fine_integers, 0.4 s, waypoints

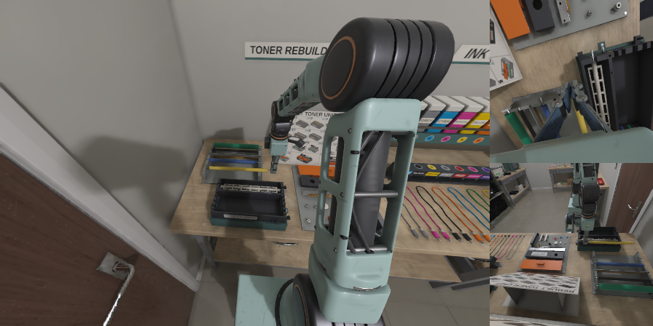R 511 53 1026, 1 -1 -100, -100 0 -1, 4. Base. Camera 1 142 1560, 71 6 -70, 8 -100 0
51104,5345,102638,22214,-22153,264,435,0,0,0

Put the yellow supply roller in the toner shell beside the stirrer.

42634,649,104979,22002,-22121,372,0,-1,-5,0
